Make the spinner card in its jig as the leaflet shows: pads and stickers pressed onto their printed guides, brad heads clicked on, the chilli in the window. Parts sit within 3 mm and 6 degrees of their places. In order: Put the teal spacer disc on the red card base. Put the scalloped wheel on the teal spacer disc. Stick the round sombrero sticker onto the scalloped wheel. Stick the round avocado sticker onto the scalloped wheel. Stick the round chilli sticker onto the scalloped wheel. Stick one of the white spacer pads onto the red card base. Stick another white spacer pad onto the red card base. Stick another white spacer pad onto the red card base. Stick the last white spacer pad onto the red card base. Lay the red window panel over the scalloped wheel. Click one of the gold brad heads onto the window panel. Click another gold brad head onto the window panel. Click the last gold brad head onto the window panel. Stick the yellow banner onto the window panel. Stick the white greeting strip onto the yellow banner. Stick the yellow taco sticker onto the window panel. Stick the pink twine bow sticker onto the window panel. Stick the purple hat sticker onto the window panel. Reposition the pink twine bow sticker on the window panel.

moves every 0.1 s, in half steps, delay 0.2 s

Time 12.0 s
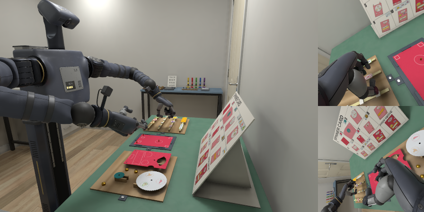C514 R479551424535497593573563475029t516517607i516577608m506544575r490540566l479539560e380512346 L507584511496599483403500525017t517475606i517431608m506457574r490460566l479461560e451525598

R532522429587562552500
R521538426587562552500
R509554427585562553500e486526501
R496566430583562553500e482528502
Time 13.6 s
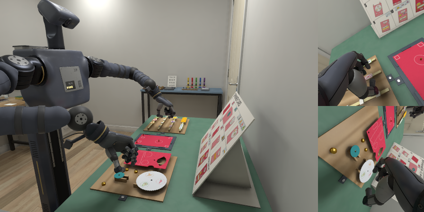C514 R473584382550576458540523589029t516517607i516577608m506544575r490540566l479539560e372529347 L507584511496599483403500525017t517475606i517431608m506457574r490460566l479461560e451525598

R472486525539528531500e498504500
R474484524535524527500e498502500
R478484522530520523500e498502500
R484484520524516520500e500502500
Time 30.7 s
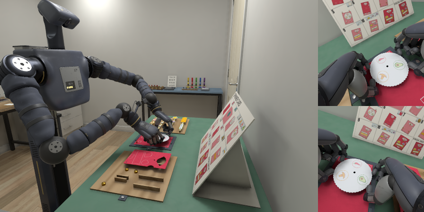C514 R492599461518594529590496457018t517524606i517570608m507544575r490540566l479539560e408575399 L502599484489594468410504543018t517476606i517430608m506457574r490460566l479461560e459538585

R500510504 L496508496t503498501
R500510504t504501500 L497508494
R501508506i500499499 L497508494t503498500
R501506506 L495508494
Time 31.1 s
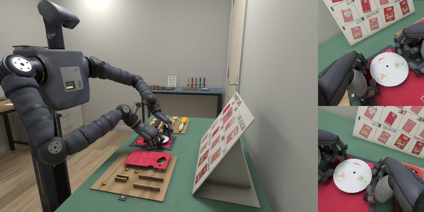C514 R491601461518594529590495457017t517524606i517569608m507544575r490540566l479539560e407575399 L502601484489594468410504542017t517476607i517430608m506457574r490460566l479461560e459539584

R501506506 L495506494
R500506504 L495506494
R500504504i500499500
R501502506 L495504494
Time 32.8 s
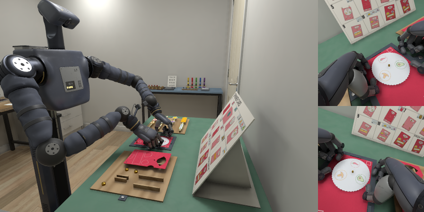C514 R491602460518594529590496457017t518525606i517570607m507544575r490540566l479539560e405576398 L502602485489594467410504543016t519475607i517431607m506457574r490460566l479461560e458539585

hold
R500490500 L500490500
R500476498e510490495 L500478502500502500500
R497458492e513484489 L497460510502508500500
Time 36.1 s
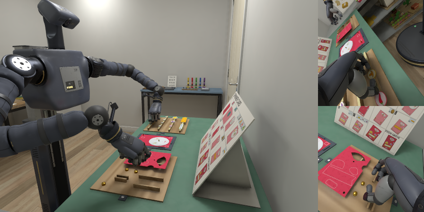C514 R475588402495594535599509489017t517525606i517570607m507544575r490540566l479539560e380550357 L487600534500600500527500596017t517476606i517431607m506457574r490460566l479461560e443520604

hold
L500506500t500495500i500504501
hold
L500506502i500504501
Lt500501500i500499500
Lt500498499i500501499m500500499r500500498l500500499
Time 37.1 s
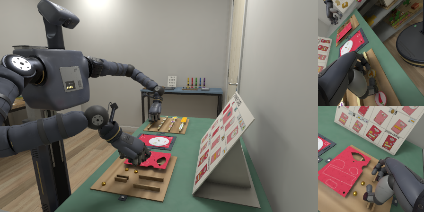C514 R475588402495594535599509489017t517525606i517570607m507544575r490540566l479539560e380550357 L487600535500600500527500596012t517473606i518434606m506456573r490460565l478461559e443520604

L498492500m500500497l501500498
L498482498m500500497r500500497l500500498
L501466488500486500500m500500497r500500497l500500498
L504458474500470500500t500496498i500503498m500500497l500500498
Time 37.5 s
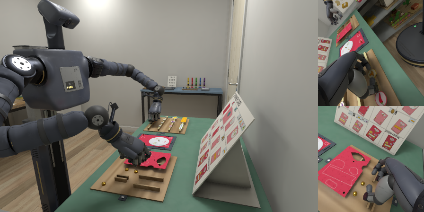C514 R475588402495594535599509489017t517525606i517570607m507544575r490540566l479539560e380550357 L487599535500600500527500596012t518473607i518435608m506456569r490460561l479460555e443520604

L506468455500452500500t500497499i500503499m500499498r500499498l500499498
L509482443500438500500r500498499l500499499
L509492443500438500500l500499500
L507496447500442500500t500496498i501504498
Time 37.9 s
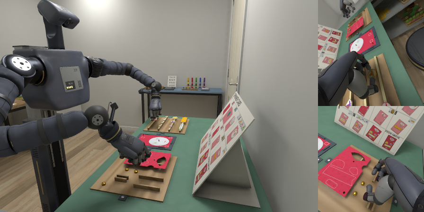C514 R475588402495594535599509489017t517525606i517570607m507544575r490540566l479539560e380550356 L488593529500600500507500600012t518472607i518435608m506456566r490460559l479460553e441518605

L505498449500444500500i501505498e517500490
L506500451498446500500t499497499i500503499e521508486
L506500451498446500500i500504498
L506502451500446500500
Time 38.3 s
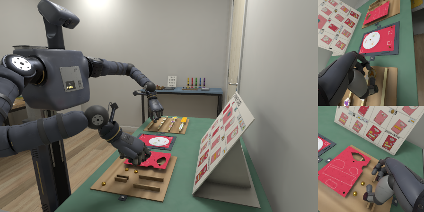C514 R475588402495594535599509489017t517525606i517570607m507544575r490540566l479539560e380550356 L490592516500600501460499592012t518472607i518435608m506455565r490458558l478459553e443518604

L509498445500440500500m500500501
L511498439500432500500t501496498
L512500433500424498500i501505498m500500499
L512502429500420498500t501495497r499499499l500499499
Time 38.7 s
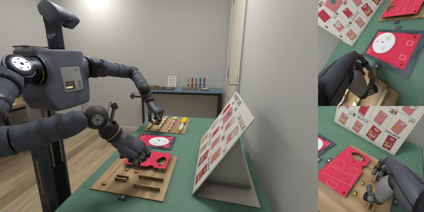C514 R475588402495594535599509489017t517525606i517570607m507544575r490540566l479539560e380550356 L491592505499600500426499567012t517472607i517435607m506455566r490458558l478459553e450523599

L512508429500420498500t500494497i501506498m500500498r499499498
L510516433502424500500m500500498l500499498e557564376
L507524441502434500500i501507497e542554384
L506528453502446500500e525546401
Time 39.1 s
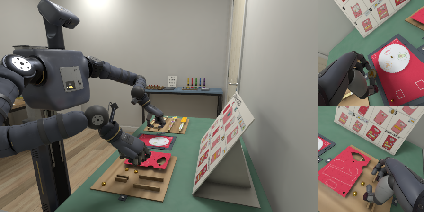C514 R475588402495594535599509489017t517525606i517570607m507544575r490540566l479539560e380550356 L493592492500600499403500524012t517472607i518435608m506455564r490458557l478458552e463537579

L505528467502460500500r500499499e512536429
L502520478500474500500t500496498i501505498
L501514488500486500500t500498499i501503499m500500501r500500501l501501501
Lm500500502r500501502l501501502
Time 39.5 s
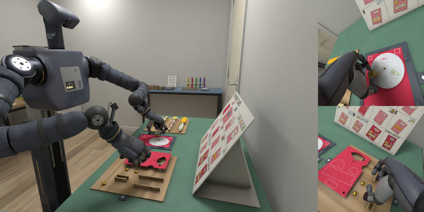C514 R475588402495594535599510489017t517525606i517570607m507544575r490540566l479539560e380550357 L495598482500600500401500483012t517472607i517435608m506455563r490457556l478458551e469547559

Lm500500503
Li500504498r500501502l500501502
hold
L500502502500498500500
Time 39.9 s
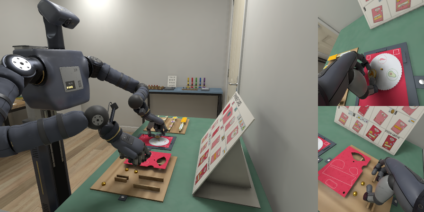C514 R475588402495594535599509489017t517525606i517570607m507544575r490540566l479539560e380550357 L495599480500600500403500477012t517472607i518435608m506456565r490458558l479459552e469549555

L498508502500494500500
L498512502
L500512502500496500500
L500510502
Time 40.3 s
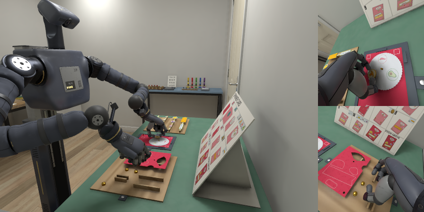C514 R475588402495594535599509489017t517525606i517570607m507544575r490540566l479539560e380550357 L495600480500600500403500475012t517472607i517435608m506455566r490459559l478460554e469550555

L500508502
L500506500
L500506500m500501501
Lt500499499i500502499m500500501
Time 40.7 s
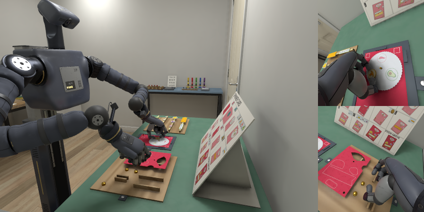C514 R475588402495594535599509489017t517525606i517570607m507544575r490540566l479539560e380550357 L495602481500600500404500473012t517472607i517435608m506455566r490459559l478460554e469551555

L498500500t500501500i500500501m500499500
Lt500502500i500498500m500499499
hold
hold
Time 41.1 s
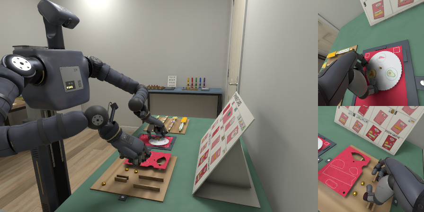C514 R475588402495594535599509489017t517525606i517570607m507544575r490540566l479539560e380550357 L495603481500600500404500473013t517473607i517435608m506455567r490459559l478460554e468551555

hold
Li500499500
L500496500
L500492500t500496500i500504501m500501508r500501507l501501506
L500490500t500495500
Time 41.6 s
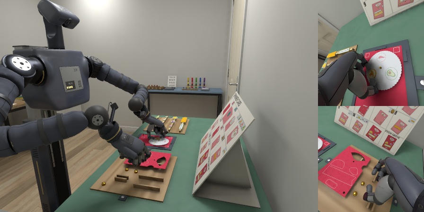C514 R475588402495594535599509489017t517525606i517570607m507544575r490540566l479539560e380550357 L495603481500600500404500473015t517474607i517433607m506455566r490459559l478460554e468551555

L500492500i500505500m500501507
Lt500497500i500503500
L500502502
L500504502t500498500
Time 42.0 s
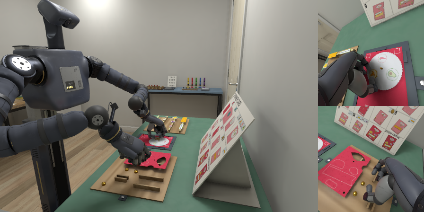C514 R475588402495594535599509489017t517525606i517570607m507544575r490540566l479539560e380550357 L495601481500600500404500474008t517470607i518437608m506457574r490460566l479461559e469550555

L500508500t501501499i501503499
L500512500t501499498i501505497m500500498r500500498l500500498
L500516500t500501499i500502499m500499500r500501500l500501500
Lt500498499i500502499m500500499r500500499l500500499
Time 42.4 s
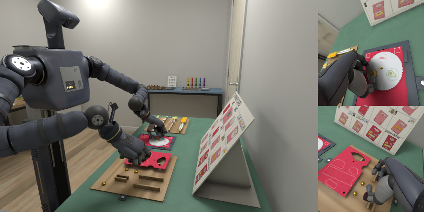C514 R475588402495594535599509489017t517525606i517570607m507544575r490540566l479539560e380550357 L495602481500600500404500473005t517468606i518439608m506457574r490460566l479461560e468551555

L498510500t500496499i500502500m500500497r500500497l500499498
Lt500495500i500503500l501499497
Lm500500497r500500497
Lt500499501i500499501m500500497r500500497l501499498
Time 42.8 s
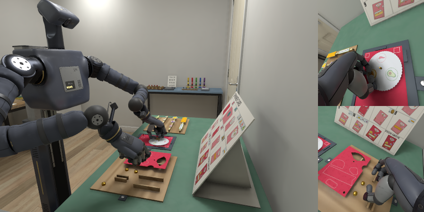C514 R475588402495594535599509489017t517525606i517570607m507544575r490540566l479539560e380550357 L495603481500600500404500473001t518465604i519443605m506457571r490460563l478460557e468551555

L498504500t500501501i499498502m500500497l500500498
L498496500t500502502i499497503m500500497r500499497l500500498
L500486500t500503502i499496503m500499499r500499499l500500499
L500476500t500504502i499496502m500500507r500500506l500501505
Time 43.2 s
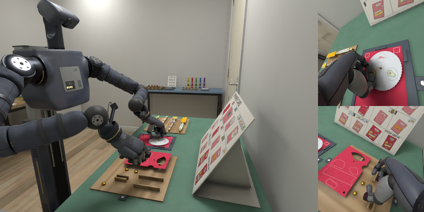C514 R475588402495594535599509489017t517525606i517570607m507544575r490540566l479539560e380550357 L495603481500600500404500473000t518463604i519444605m506457567r490460560l479460555e468551555

L499466506500498500500t500508503i499492501e509482505
L498456522500494500500t499511501i498490500e508476517
L498454546500486500500i499492500
L497468583500476500500
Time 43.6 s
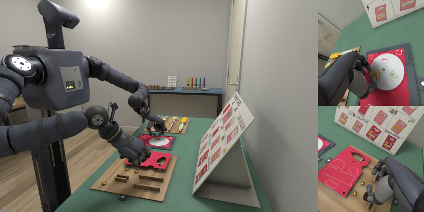C514 R475588402495594535599509489017t517525606i517570607m507544575r490540566l479539560e380550357 L495599481500600500404500473004t518467606i518439608m506457572r490460564l478461558e469549555

L496484611500468500500
L495496625500464500500e466480589
L496500629500462500500e460474590
L496500631502460500500e454470589
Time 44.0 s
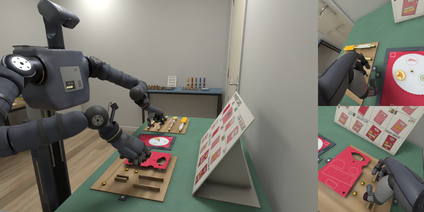C514 R475588402495594535599509489017t517525606i517570607m507544575r490540566l479539560e380550357 L494592497500600500409500458017t517476607i517431608m506457574r490460566l478461559e466546567

L496500629502460502500e449464585
L496500629500460502500e445456581
L496500629500462500500e443450575
L495502623500464500500
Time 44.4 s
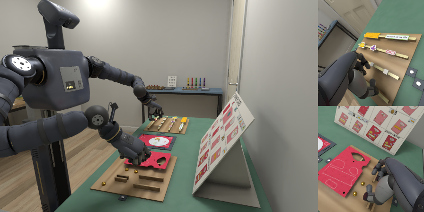C514 R475588402495594535599509489017t517525606i517570607m507544575r490540566l479539560e380550356 L493591528500600500428500431017t517476607i517431608m506457574r490460566l478461559e457539586

L496506611500466500500
L498512593502472500500
L498516570502480500500
L498516544500486500500
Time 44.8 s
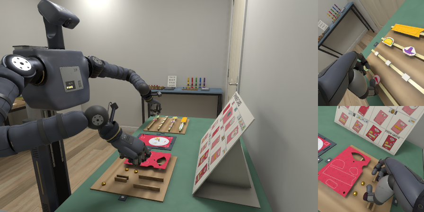C514 R475588402495594535599509489017t517525606i517570607m507544575r490540566l479539560e380550357 L492592551500600499446499416017t517476607i517431608m506457574r490460566l478461559e444529601

L498512526500492500500
hold
hold
hold
